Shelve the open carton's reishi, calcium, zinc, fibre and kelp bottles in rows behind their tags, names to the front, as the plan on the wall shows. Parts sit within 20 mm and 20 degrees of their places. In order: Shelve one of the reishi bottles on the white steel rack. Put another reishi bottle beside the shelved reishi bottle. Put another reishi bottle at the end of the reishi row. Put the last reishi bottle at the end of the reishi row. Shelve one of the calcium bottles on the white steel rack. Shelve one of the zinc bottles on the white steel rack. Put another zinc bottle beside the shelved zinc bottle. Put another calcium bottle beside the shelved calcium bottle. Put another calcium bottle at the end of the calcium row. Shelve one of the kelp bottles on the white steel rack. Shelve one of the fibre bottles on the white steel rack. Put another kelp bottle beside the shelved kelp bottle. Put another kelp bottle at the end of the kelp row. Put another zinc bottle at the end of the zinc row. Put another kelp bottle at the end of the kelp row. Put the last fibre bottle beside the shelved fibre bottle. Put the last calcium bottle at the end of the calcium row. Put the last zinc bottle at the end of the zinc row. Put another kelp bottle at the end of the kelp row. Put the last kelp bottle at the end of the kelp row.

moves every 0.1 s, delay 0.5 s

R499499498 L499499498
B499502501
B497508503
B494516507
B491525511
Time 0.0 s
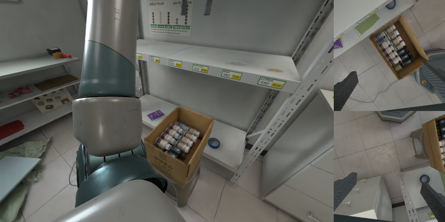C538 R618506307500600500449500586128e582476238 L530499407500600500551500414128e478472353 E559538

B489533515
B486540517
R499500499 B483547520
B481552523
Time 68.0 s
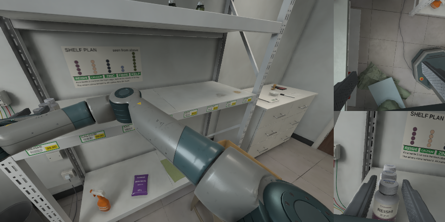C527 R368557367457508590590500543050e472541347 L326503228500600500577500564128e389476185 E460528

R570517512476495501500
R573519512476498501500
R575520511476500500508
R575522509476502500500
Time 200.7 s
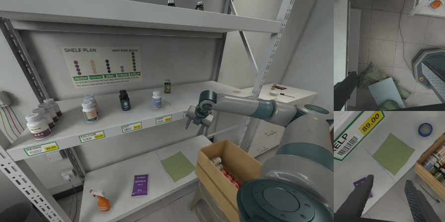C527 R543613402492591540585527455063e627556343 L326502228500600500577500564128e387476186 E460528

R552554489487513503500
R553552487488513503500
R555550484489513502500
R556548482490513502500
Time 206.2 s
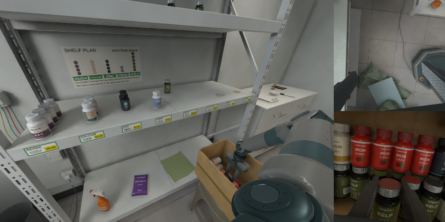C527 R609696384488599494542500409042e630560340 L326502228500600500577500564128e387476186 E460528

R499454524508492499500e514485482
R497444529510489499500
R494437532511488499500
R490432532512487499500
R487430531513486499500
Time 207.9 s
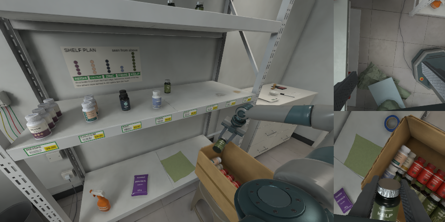C527 R596634412488595529575528440042e641544320 L326502228500600500577500564128e387476186 E460528

R470427517517488498500
R470426517518488497500
R468427517518488497500
R467427518519488497500
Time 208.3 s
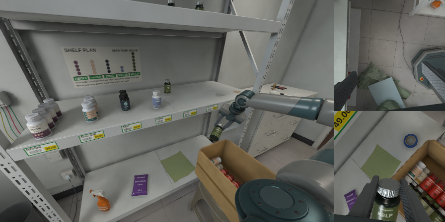C527 R587612418486589543583534457042e642542318 L326502228500600500577500564128e387476186 E460528

R465429521520488497500e489510523
R463432525521488497500
R458439531521488497500
R454446538522488496500
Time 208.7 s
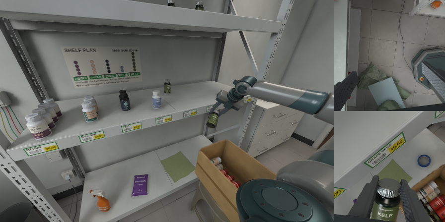C527 R578589424481581556589538475042e642544319 L326502228500600500577500564128e387476186 E460528

R449457544523489495500
R447466548523490495500
R445475551523490494500
R444480552523491494500
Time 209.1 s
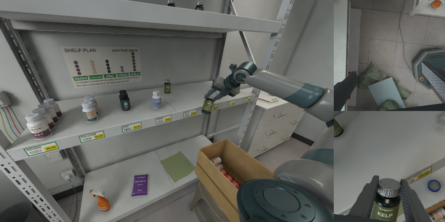C527 R567567431476568569592538495042e639546325 L326502228500600500577500564128e387476186 E460528

R444485552522491494500
R444489552522492494500
R444493552521493494500
R444498552521493493500
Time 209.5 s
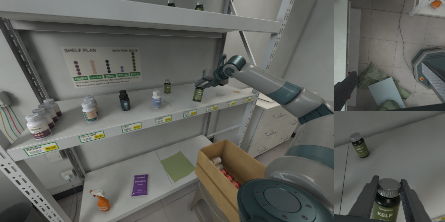C527 R552553444470552580594532515042e631551338 L326503228500600500577500564128e387476186 E460528

R446505550519494493500e450524534
R451513547517495494500e453522529
R461520540513496496500
R471525531509497497500
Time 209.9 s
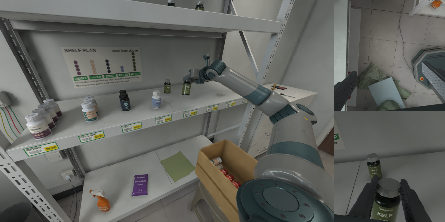C527 R535548461464535587593520530042e618558352 L326503228500600500577500564128e387476185 E460528

R482525521
R490521512
R496514506
hold
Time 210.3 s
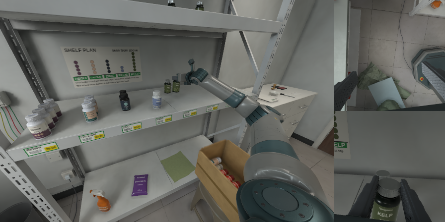C527 R518549478460520590592506540042e603566363 L326503228500600500577500564128e387476185 E460528

hold
hold
hold
hold
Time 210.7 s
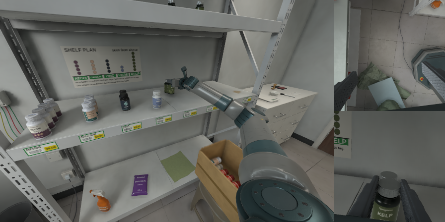C527 R510556486458514590591501542042e596571367 L326502228500600500577500564128e387476185 E460528

hold
R501498498
hold
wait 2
R500498498501500500513
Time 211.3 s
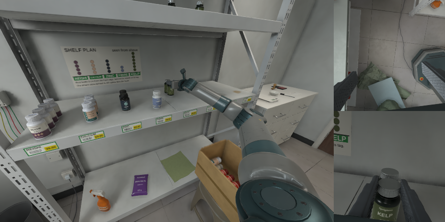C527 R510558487458514590591501542042e595571367 L326502228500600500577500564128e387476185 E460528

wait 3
R502497494
R506492486
R513488475499500500500
R519485464498501500500
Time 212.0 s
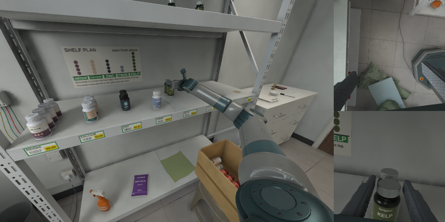C527 R510558487458513590591500542055e595572367 L326502228500600500577500564128e387476185 E460528

R528487455495502501500
R536493449492503502500
R544500446488505503500
R549509445485506504500
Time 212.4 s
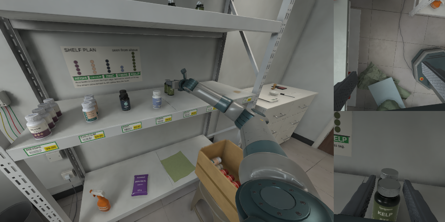C527 R511557485458513590591500542055e596571366 L326502228500600500577500564128e387476185 E460528

R552515445483507505500
R553520446481508505500
R553524447480509506500
R552526447480510506500
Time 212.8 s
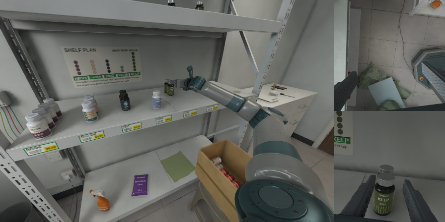C527 R520554472460517590592504540055e608567360 L326502228500600500577500564128e387476185 E460528

R552529447479511506508
R552531447479511506500e529470453
R551534448479512506500e526474454
R550538450479512506500
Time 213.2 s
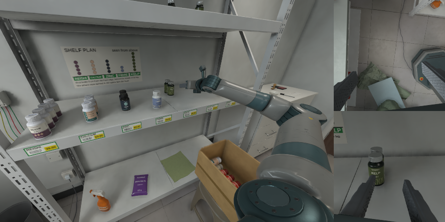C527 R535558455466531589594515531055e623557347 L326502228500600500577500564128e387476185 E460528

R548544452478512506500
R546549455478513506500
R543553459478513506500
R540557462478513506500e507488477
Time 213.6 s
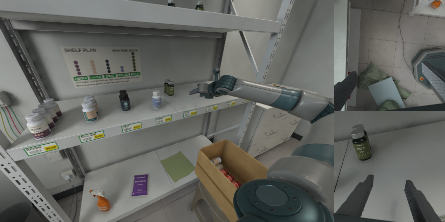C527 R552568439473548584595526515063e635546332 L326502228500600500577500564128e387476186 E460528

R538560465479513505500e505492483
R537562466479514505500e504494487
R536563467479514505500e502496492
R535563467479514505500e501496495
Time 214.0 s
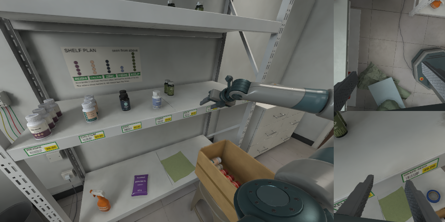C527 R566582425480564574594534496063e641538318 L326503228500600500577500564128e387476186 E460528

R533563467480514505500e500499499
R532563467480514505500e499500502
R532563467480515504500e499502505
R532563466480515504500e498505508
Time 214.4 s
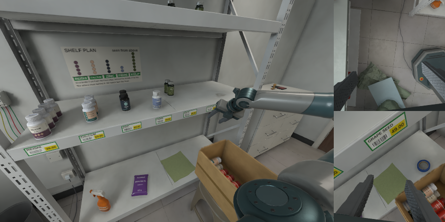C527 R578601414485578561589537474063e644535311 L326502228500600500577500564128e387476186 E460528

R531562466481515504500
R530562465481515504500
R529562464482515504500
R529561464482515503500
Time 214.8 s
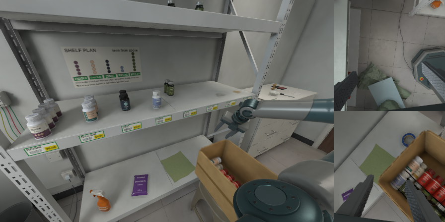C527 R589621404488589544582534453063e644534309 L326502228500600500577500564128e387476186 E460528

R529561463482516503500
R528560463482516503500
R527558463483516502500
R524553466485514501500
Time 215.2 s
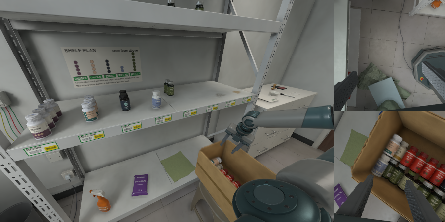C527 R598641394489596526571526435063e643535311 L326502228500600500577500564128e387476186 E460528

R521546469487513501500
R517538474490511500500
R512527481493508500500
hold
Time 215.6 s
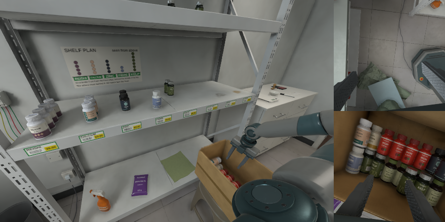C527 R607661383489599509558514419063e642539317 L326502228500600500577500564128e387476186 E460528

R503506494498502500500
hold
hold
hold
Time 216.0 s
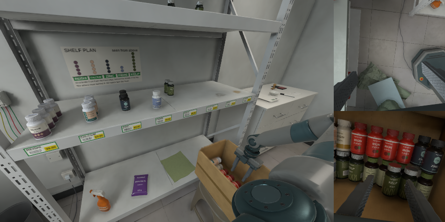C527 R613676373488599497546503411063e640544323 L326502228500600500577500564128e387476186 E460528

hold
hold
R500499500
hold
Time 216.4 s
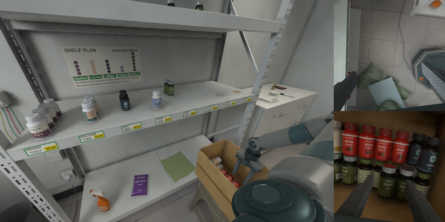C527 R615679372488599494543500410063e639546324 L326502228500600500577500564128e387476186 E460528

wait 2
R499508499500500500482
R499518499
R498531499
R498540499
R498544498
R497544498
R497539498
R497533498
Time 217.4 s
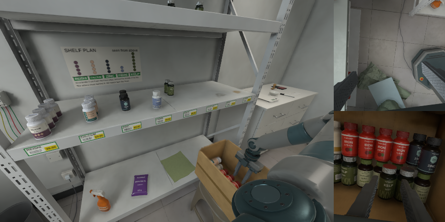C527 R615681372488599494543500410045e639547326 L326502228500600500577500564128e387476186 E460528

R498526498
R498521498
R499517498
R498515498
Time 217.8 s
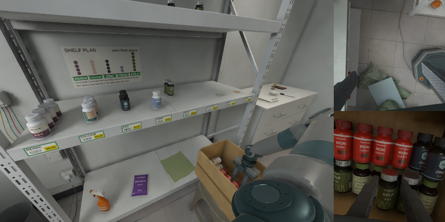C527 R614694371487599494543500410045e635554333 L326502228500600500577500564128e387476186 E460528

R498514498
R498512498
R499509498
hold
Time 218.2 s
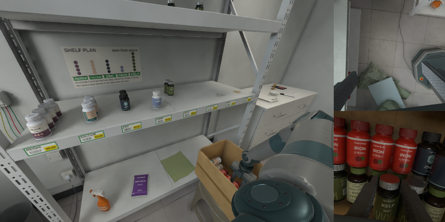C527 R613704371487599494543500410045e631561339 L326502228500600500577500564128e387476186 E460528

hold
R500500499
R500500499500500500460
R500499499500500500460
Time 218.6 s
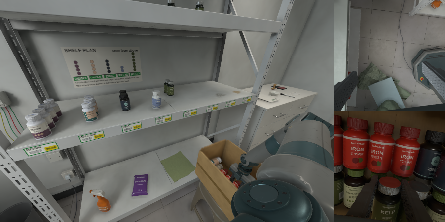C527 R612709371487599494543500410045e628564341 L326502228500600500577500564128e387476186 E460528

R500499499500500500460
R500499500500500500490
R500499500500500500490
R501497500500500500490
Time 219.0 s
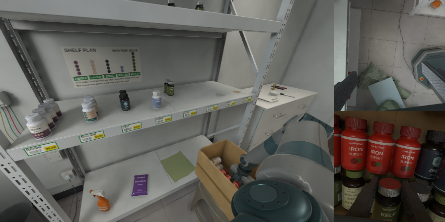C527 R612710371488599494543500410044e628565342 L326502228500600500577500564128e387476186 E460528

R503494501
R504487502
R504480501
R504473501
R505469501
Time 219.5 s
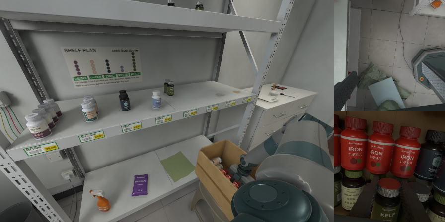C527 R612710370488599494543500410041e628565342 L326502228500600500577500564128e387476186 E460528

R504469502
R504473501e512486483
R502481501
hold
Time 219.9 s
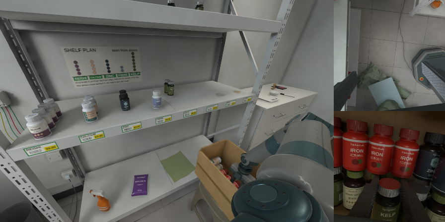C527 R613707371488599494543500410041e629563341 L326502228500600500577500564128e387476186 E460528

hold
hold
hold
R500490505501498500500
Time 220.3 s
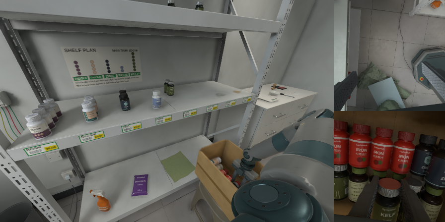C527 R615698372488599494543500410041e633557336 L326502228500600500577500564128e387476186 E460528

R499480511503496499500
R498467520504494499500
R498458526506492498500
R496448533508490498500
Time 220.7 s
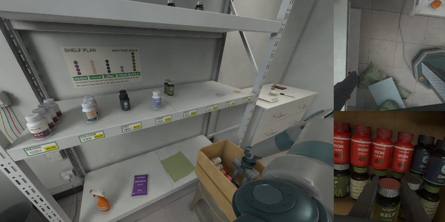C527 R615696372488599494543500410041e634556334 L326502228500600500577500564128e387476186 E460528

R493442536509489497500
R489437537510488497500
R486435536511488496500
R482434535512487496500
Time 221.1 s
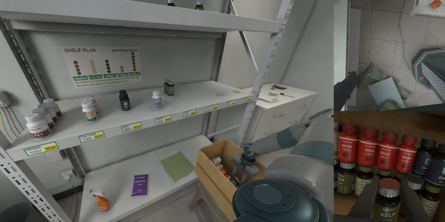C527 R614690376489599496547502412041e635554332 L326502228500600500577500564128e387476186 E460528

R479433533513487496500e508487482
R476433531514487497500
R474433529514488497500
R473433527514488497500
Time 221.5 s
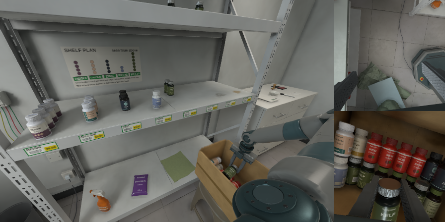C527 R612673387492600504558508419041e638548326 L326502228500600500577500564128e387476186 E460528

R472433527514488496500
R472432526515488496500
R471432525515489496500e502497494
R471431523516489496500e501499496
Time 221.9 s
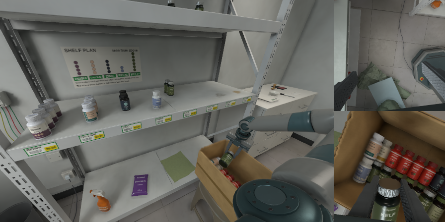C527 R606652398495598517569516429041e641543321 L326503228500600500577500564128e387476186 E460528

R470431522516489496500e501502498
R470431521516489495500
R469431521517489496500
R469430520517489496500
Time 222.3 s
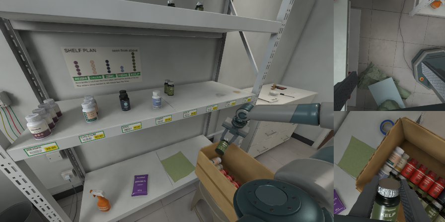C527 R597632407496595532578522442041e642540317 L326503228500600500577500564128e387476186 E460528

R469430520518489496500
R469429519518489495500e496507511
R468430519518489495500
R466430519518489495500
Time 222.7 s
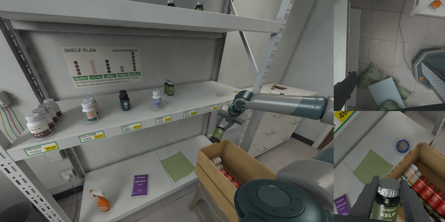C527 R587610414496588547586527456041e642540316 L326502228500600500577500564128e387476186 E460528

R466430520519490495500
R463432522519490495500
R461435525520490495500
R457442531521490495500
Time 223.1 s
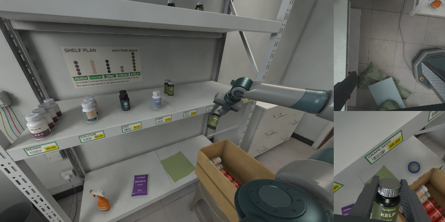C527 R578588421494578562592529472041e642540318 L326502228500600500577500564128e387476186 E460528

R453451537522490494500
R449461543522490494500
R446470547522491493500
R445478548521492493500
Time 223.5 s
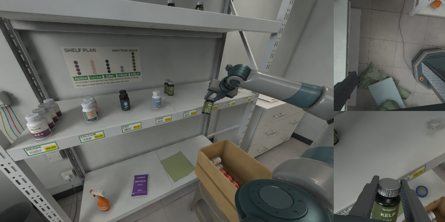C527 R567567427490565575595527489041e639543324 L326502228500600500577500564128e387476186 E460528

R444484549521493493500
R444490549520493493500e454533543
R444496549519494493500e454531538
R447503547518495493500e455529533
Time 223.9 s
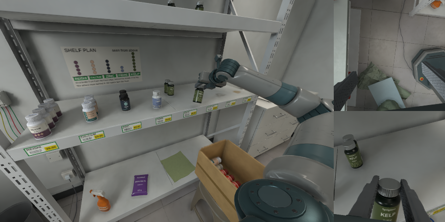C527 R552552440485548587597522505041e631549338 L326502228500600500577500564128e387476186 E460528

R451511544515495494500e456528529
R461519537512496495500
R472525529508497496500
R483524519
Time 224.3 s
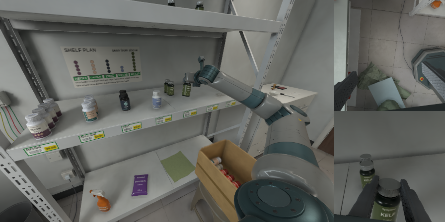C527 R535548456481530594598512516041e617560353 L326502228500600500577500564128e387476185 E460528

R491521512
R496513505
R498506502
hold
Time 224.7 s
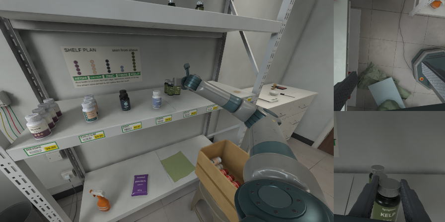C527 R520551470478516596597502522041e604569362 L326502228500600500577500564128e387476185 E460528

hold
hold
hold
R501499498501500500514
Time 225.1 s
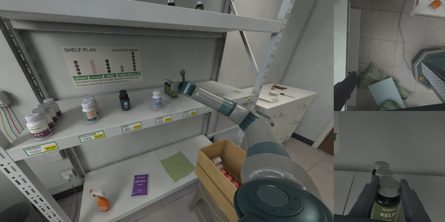C527 R517558474477514596597500523041e600573364 L326502228500600500577500564128e387476185 E460528

hold
hold
R500499499500500500500
R501496494
R503492485
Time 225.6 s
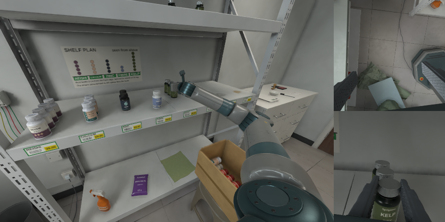C527 R516558474477514596597500523041e600573364 L326502228500600500577500564128e387476185 E460528

R508488474499501500500
R514485463
R522488455496503500500
R532495449493506499500
R542504447489509499500
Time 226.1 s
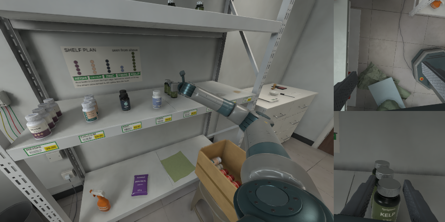C527 R517558474477514596597500523055e600573364 L326502228500600500577500564128e387476185 E460528

R551513447486511499500
R556520449485513499500
R559526451484515499500
R560530453483516499500
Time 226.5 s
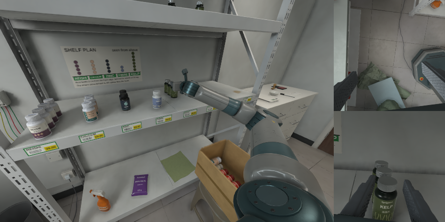C527 R520555464478515596598500522055e607569360 L326502228500600500577500564128e387476185 E460528

R560533454482516499500
R560536455482516499504
R559539456482517499500
R558542457482517499500
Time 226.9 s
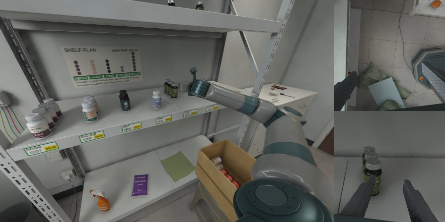C527 R534557448488527596599502512055e618561352 L326502228500600500577500564128e387476185 E460528

R556546460482518499500
R554550462481518498500e512484481
R552553465481518498500e509488485
R550556466482517499500e507493487
